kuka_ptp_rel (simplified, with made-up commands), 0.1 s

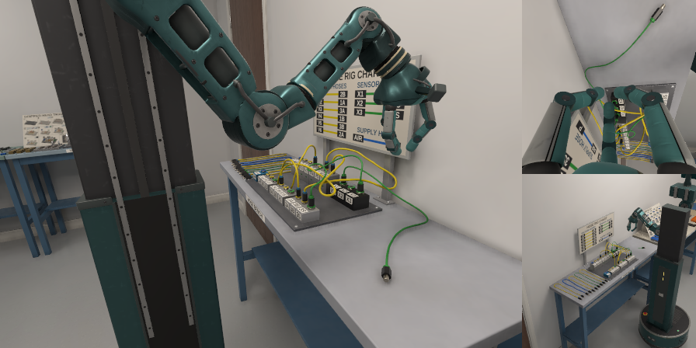R joints -99 30 99 -27 -89 -136, 46 520 1103, -7 19 -98, -66 -75 -10, 19, tips 0 -17 152, 15 9 152, -16 9 152. Torso joints 828. Base. Camera 473 64 1230, -91 30 -30, 33 94 -6

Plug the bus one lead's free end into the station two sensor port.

GRIP(18.5)
SET_base({forward 10.9, left 0.0, turn_left 0.03})
